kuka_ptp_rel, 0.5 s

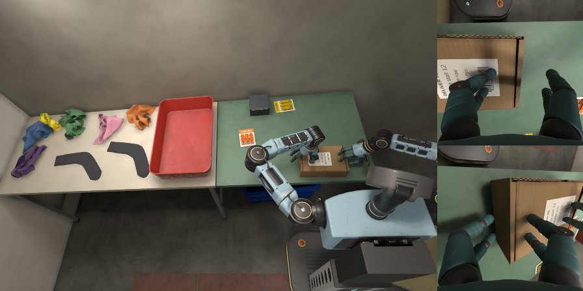R joints 77 52 -91 113 92 -55 -31, 444 -71 70, 3 51 -86, 4 86 51, 52, tips 18 -34 131, 19 35 131, -19 34 131, -19 -34 131. L joints 97 40 -104 109 88 -83 -23, 451 137 94, 2 8 -100, 4 100 8, 79, tips 18 66 131, 19 -30 131, -19 -47 131, -19 66 131. Torso joints 664. Base. Camera -209 392 1390, 50 13 -85, 1 -99 -15

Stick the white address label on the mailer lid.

R: PTP_REL {A1 -0.04, A2 0.08, A3 0.02, A4 -0.04, A5 0.09, A6 0.02, A7 -0.16}
R: GRIP(51.3)
R: SET_index({index_x 0.0, index_y -0.9, index_z -0.7})
L: PTP_REL {A1 -0.74, A2 -5.36, A3 0.99, A4 -2.35, A5 0.53, A6 -0.43, A7 2.99}
L: GRIP(79.8)
L: SET_index({index_x 0.0, index_y -1.0, index_z 0.2})
L: SET_middle({middle_x 0.0, middle_y -0.3, middle_z 0.1})
